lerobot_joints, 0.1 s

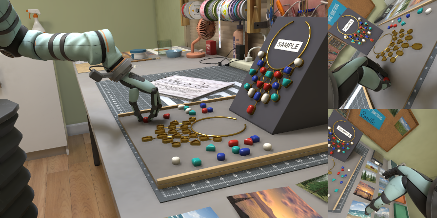R joints 124 34 -89 104 -129 93 -109, 464 55 325, 0 0 -100, 100 0 0, 81, tips 13 -10 103, 18 89 104, 3 90 105. L joints -16 53 -3 128 44 -70 57, 348 369 24, 0 0 -100, -100 -9 0, 11, tips 13 -25 105, 17 -48 106, 3 -49 106. Torso joints 232. Camera 485 -395 286, -11 95 -30, 99 10 -7
{"right_j1.pos": 124.1, "right_j2.pos": 33.9, "right_j3.pos": -89.2, "right_j4.pos": 103.6, "right_j5.pos": -129.1, "right_j6.pos": 93.3, "right_j7.pos": -108.9, "right_grip.pos": 100, "right_thumb_x.pos": 12.6, "right_thumb_y.pos": -10.3, "right_thumb_z.pos": 103.3, "right_index_x.pos": 17.8, "right_index_y.pos": 89.0, "right_index_z.pos": 104.3, "right_middle_x.pos": 3.4, "right_middle_y.pos": 89.6, "right_middle_z.pos": 105.3, "left_j1.pos": -15.7, "left_j2.pos": 52.7, "left_j3.pos": -2.6, "left_j4.pos": 127.9, "left_j5.pos": 44.1, "left_j6.pos": -69.5, "left_j7.pos": 56.6, "left_grip.pos": 13, "left_thumb_x.pos": 12.9, "left_thumb_y.pos": -25.2, "left_thumb_z.pos": 104.7, "left_index_x.pos": 17.5, "left_index_y.pos": -48.0, "left_index_z.pos": 105.7, "left_middle_x.pos": 3.3, "left_middle_y.pos": -49.1, "left_middle_z.pos": 105.8, "t1.pos": 232.1}

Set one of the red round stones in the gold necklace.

{"right_j1.pos": 124.1, "right_j2.pos": 33.9, "right_j3.pos": -89.2, "right_j4.pos": 103.7, "right_j5.pos": -129.1, "right_j6.pos": 93.3, "right_j7.pos": -108.9, "right_grip.pos": 100, "right_thumb_x.pos": 12.6, "right_thumb_y.pos": -10.3, "right_thumb_z.pos": 103.3, "right_index_x.pos": 17.8, "right_index_y.pos": 89.0, "right_index_z.pos": 104.3, "right_middle_x.pos": 3.4, "right_middle_y.pos": 89.6, "right_middle_z.pos": 105.3, "left_j1.pos": -15.7, "left_j2.pos": 52.7, "left_j3.pos": -2.7, "left_j4.pos": 127.9, "left_j5.pos": 44.0, "left_j6.pos": -69.5, "left_j7.pos": 56.6, "left_grip.pos": 0, "left_thumb_x.pos": 13.0, "left_thumb_y.pos": -33.2, "left_thumb_z.pos": 102.8, "left_index_x.pos": 17.4, "left_index_y.pos": -48.2, "left_index_z.pos": 105.5, "left_middle_x.pos": 3.3, "left_middle_y.pos": -46.2, "left_middle_z.pos": 104.9, "t1.pos": 232.1}
